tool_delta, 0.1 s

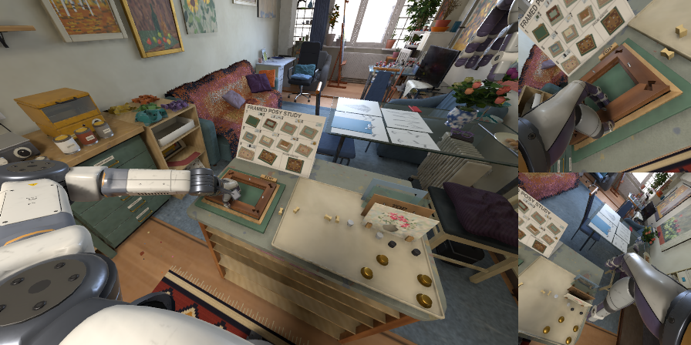R 373 56 339, 0 100 0, 42 0 91, 96, tips 15 -12 123, 21 106 124, 4 106 125, -13 107 122, -28 104 102. L -109 544 444, 0 100 0, -41 0 -91, 30, tips 15 -24 124, 24 -69 125, 7 -69 125, -10 -42 56, -22 -41 51. Base. Head 25 41. Camera 599, 0 66 75, 100 0 0

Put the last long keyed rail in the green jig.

R500500500 L501499508500500501485t502478493i499510497m499511496r500500500l501501500
